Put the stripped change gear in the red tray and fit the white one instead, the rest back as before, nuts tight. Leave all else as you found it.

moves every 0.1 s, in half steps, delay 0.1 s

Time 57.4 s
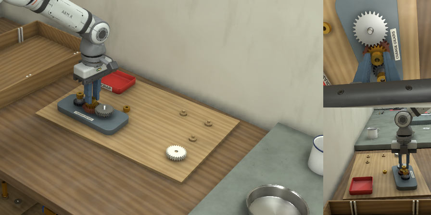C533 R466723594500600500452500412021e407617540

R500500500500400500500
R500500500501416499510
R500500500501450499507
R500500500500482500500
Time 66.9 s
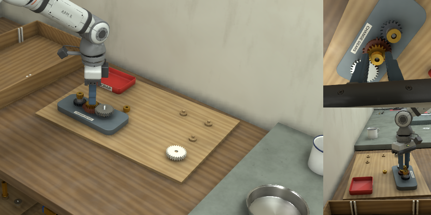C533 R466723594500600500501500600028e407617540

R500500500501610501500
R500498500499610501500
R499498499499612501500
R500500500500612500500
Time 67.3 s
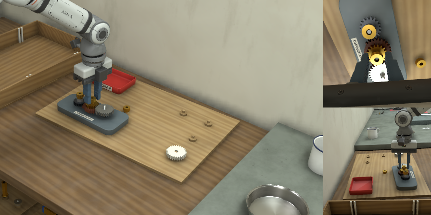C533 R466723594500600500574500567028e407617540

R501500499500608500500
R500500500500598500500
R500500500500584500500
R499498499500550500500
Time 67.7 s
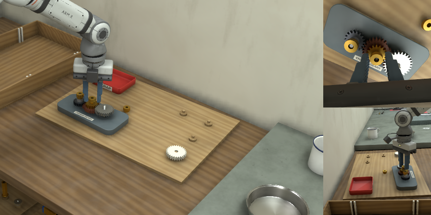C533 R466723594500600500600500494028e407617540

R499498499500518500500
R500500500
R500500500500500500483
R500500500
